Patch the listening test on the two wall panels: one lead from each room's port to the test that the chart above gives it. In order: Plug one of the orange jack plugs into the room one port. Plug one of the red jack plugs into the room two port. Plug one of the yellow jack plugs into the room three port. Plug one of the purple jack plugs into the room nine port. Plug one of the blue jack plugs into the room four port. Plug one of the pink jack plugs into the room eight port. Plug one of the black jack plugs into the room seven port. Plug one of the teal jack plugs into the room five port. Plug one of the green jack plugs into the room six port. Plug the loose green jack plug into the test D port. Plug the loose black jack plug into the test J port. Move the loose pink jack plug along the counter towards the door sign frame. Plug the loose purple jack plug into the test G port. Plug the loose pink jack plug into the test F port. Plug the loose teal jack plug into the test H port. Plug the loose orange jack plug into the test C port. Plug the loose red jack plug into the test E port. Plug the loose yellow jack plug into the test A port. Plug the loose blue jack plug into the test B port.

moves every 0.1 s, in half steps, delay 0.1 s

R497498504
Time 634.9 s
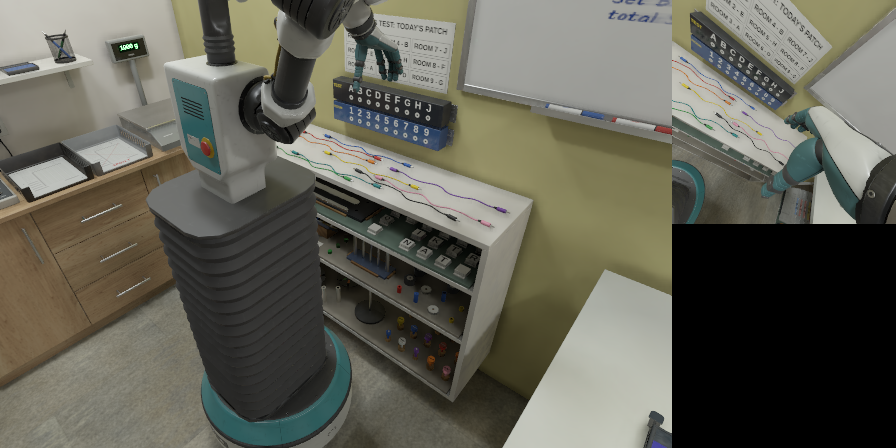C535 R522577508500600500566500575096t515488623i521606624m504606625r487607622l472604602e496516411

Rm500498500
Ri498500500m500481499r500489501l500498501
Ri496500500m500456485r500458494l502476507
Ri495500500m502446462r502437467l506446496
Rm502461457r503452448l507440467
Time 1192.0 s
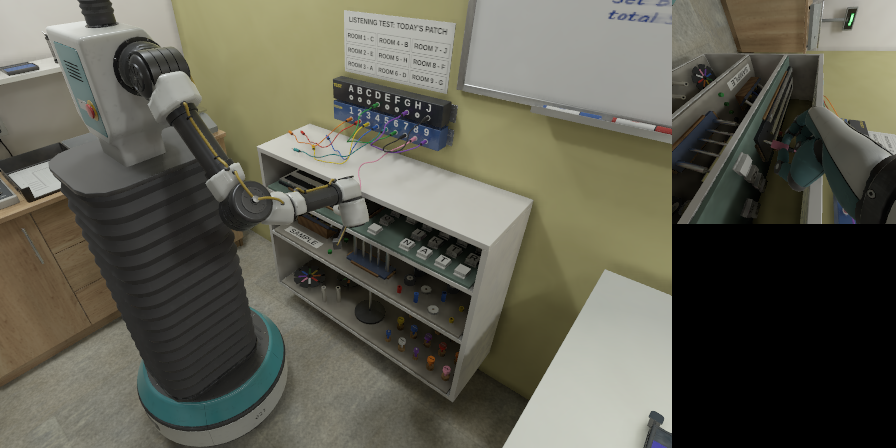C535 R512687525546567558426493567000t517535606i519555608m506545563r490542557l478542552e450623441

R498436512488524541500
R500446514489526539500
R500456516491528539500
R498460518491530539500
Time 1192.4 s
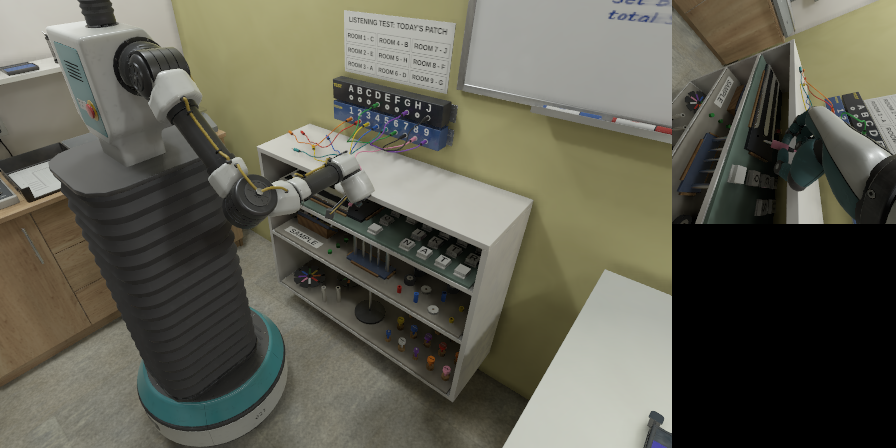C535 R511675526532584545443479579000t517535606i519555608m506545563r490542556l478542551e454617437

R496462516491528537500
R496462516489530535500
R496462518489532535500
R497462522489532535500
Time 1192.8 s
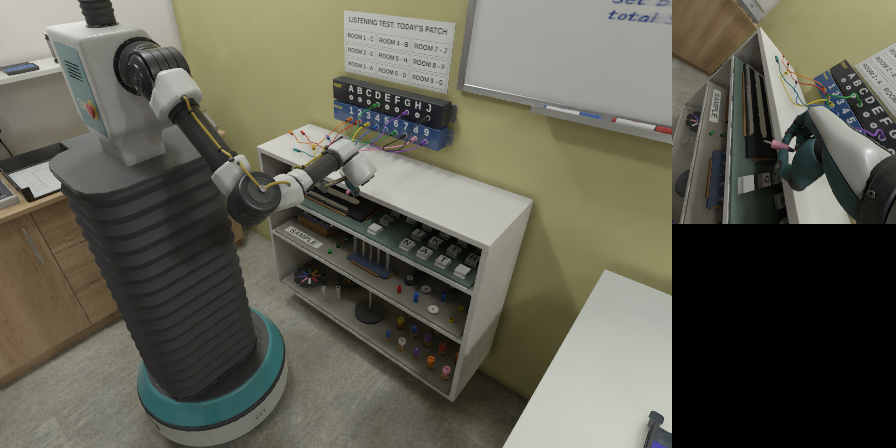C535 R510667529516593533468473591000t517535606i519555608m506545563r490542556l478542551e455616438

R497464522489532533500
R497464524488534531500
R499466524488536529500
R498464526490538527500
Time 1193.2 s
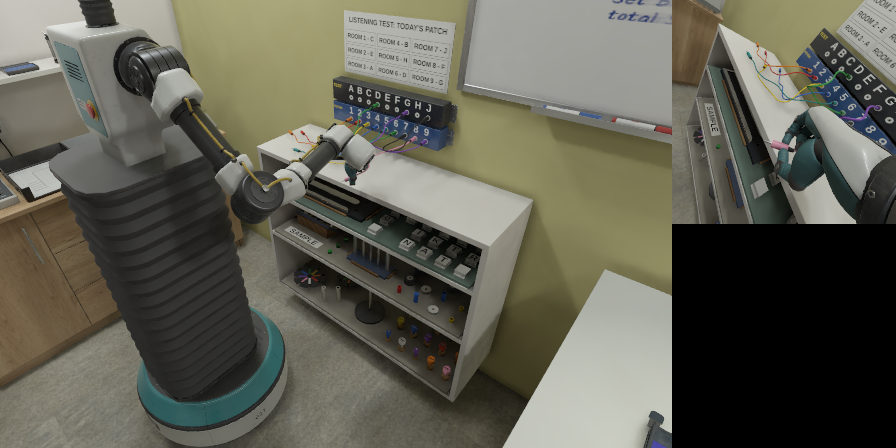C535 R509660533499597523498477597000t517535606i519555608m506545563r490542556l478542551e456618443

R498466528491540525500
R500464530493542523500
R500466530493544521500
R500466528493544519500
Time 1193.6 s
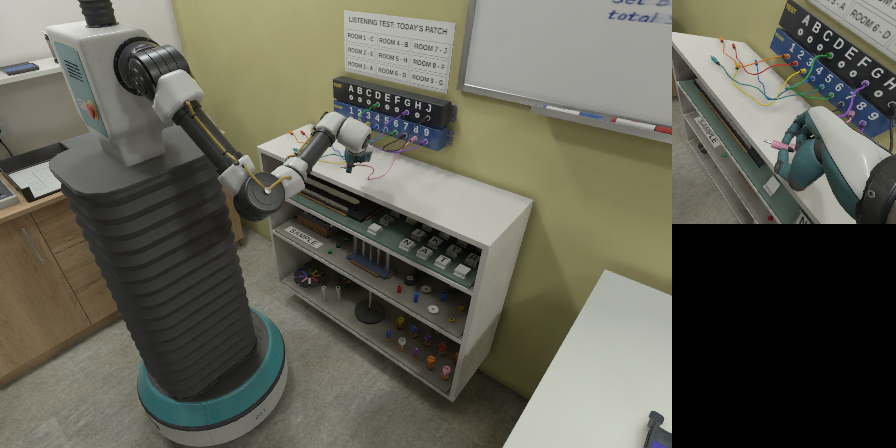C535 R509653539486597518530487594000t517535606i519555608m506545563r490542556l478542551e455622450

R502466529496544518500
R504466529498544516500
R506466529498546514500
R508468529500546512500
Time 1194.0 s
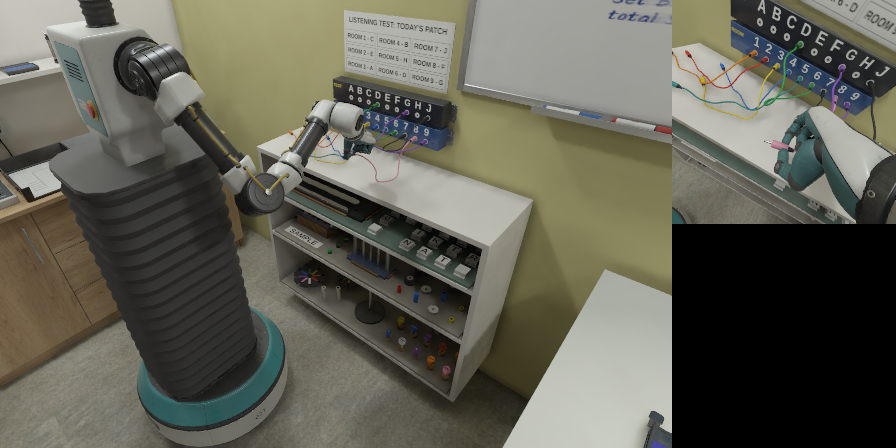C535 R509646545479596521561496579000t517535606i519555608m506545563r490542556l478542551e453627460

R508468529502544512500
R508470527505544511500
R508470527505546511500
R508470527505546511500
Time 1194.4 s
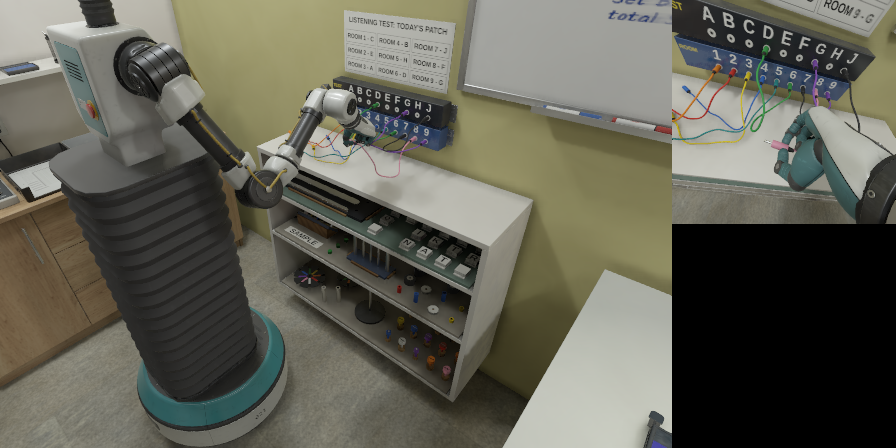C535 R512640551479593530584502554000t517535606i519555608m506545563r490542556l478542551e450631474

R510472528507546509500
R515474526507546507500
R519476525505546507500
R521476525503546506500
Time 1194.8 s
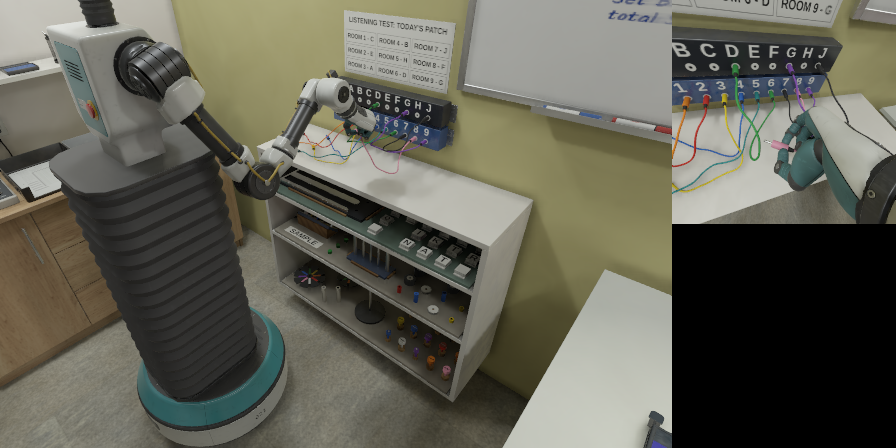C535 R515634558485590541597507522000t517535606i519555608m506545563r490542556l478542551e446632489

R523478525503546506500
R524478528503548505500
R528478528502548502500
R530480528498548498500
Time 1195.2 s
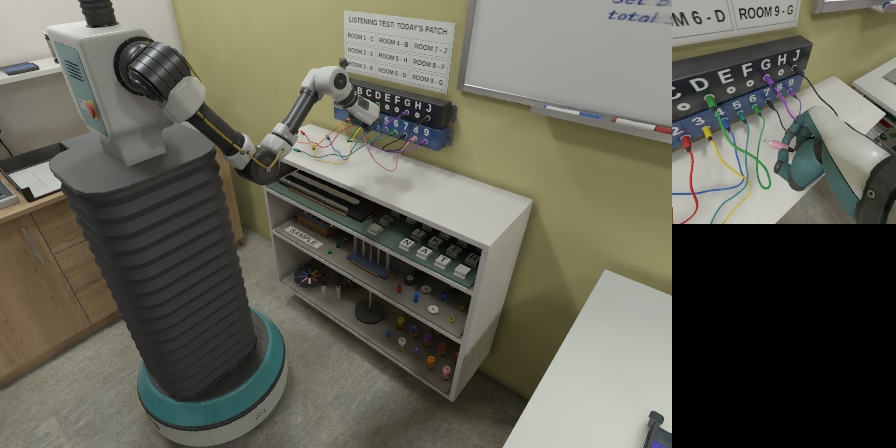C535 R521630563496588547598511487000t517535606i519555608m506545563r490542556l478542551e444629504

R532482531495548495500
R534488533491544491500
R536490531486542486500
R532492529484536484500
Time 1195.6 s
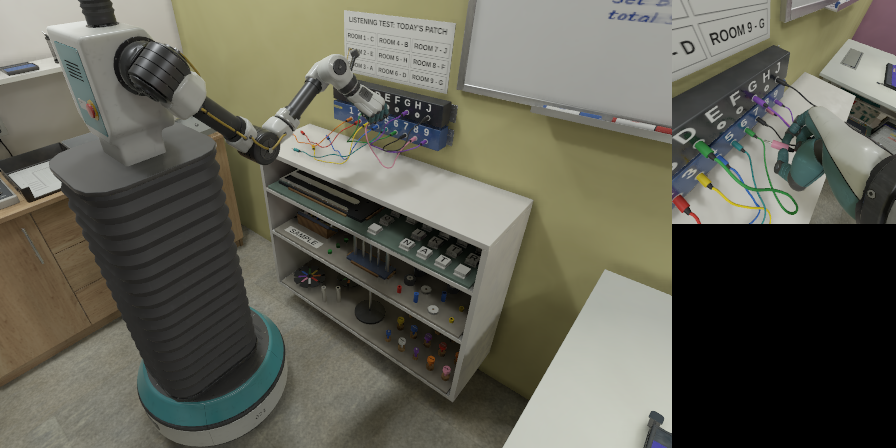C535 R529627570515590542588507453000t517535606i519555608m506545563r490542556l478542551e443621519

R526492528484528484500
R523496525488518486500t503519489r500501499
R519500523491510491500
R512502516
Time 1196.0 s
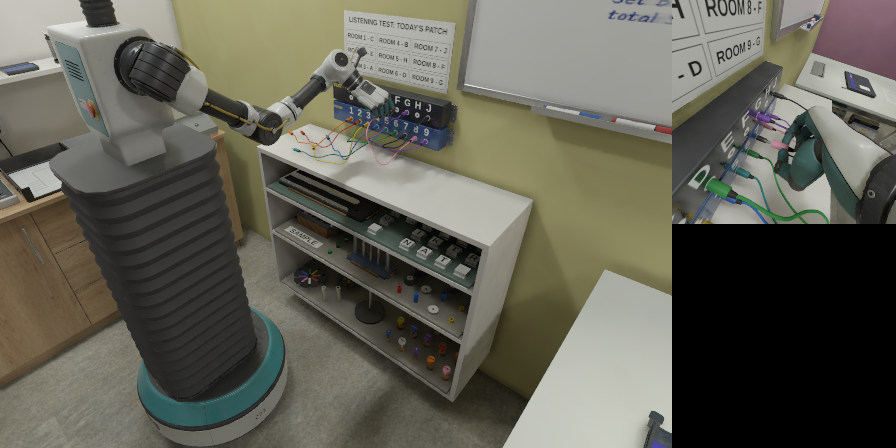C535 R537627576532591527576492436000t517535606i519555608m506545563r490542556l478542551e445611529

R507500509
R501498504500500498500
hold
R496496499
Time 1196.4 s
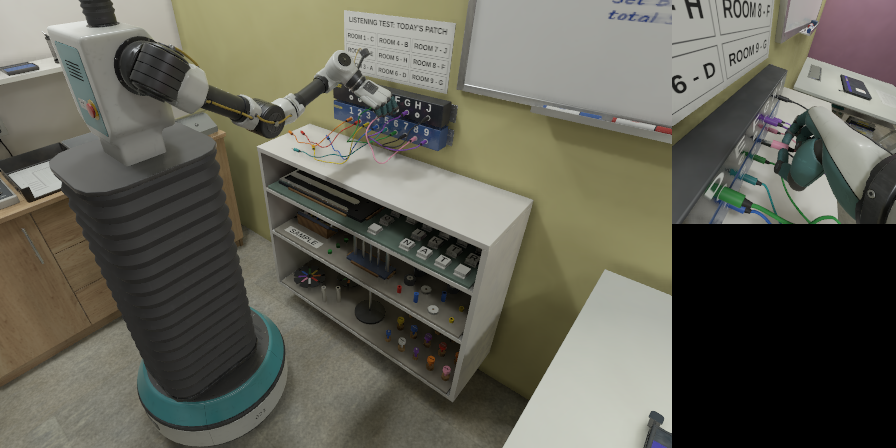C535 R540628578535591524575489434000t517535606i519555608m506545563r490543556l478542551e446608531

hold
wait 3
R496496497
hold
hold
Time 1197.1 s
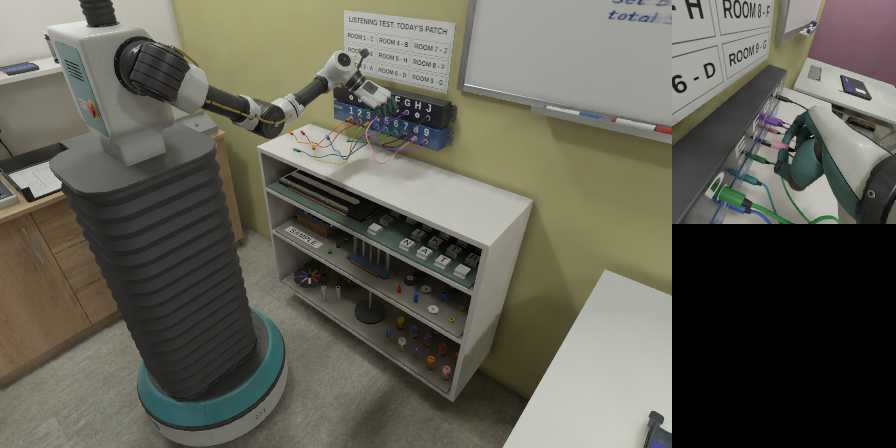C535 R539628578535591524575489434000t517535606i519555608m506545563r490543556l478542551e446608531

hold
R503498505500504502500t503520488i505480485
R511500510499506504500
R511498510498504502500
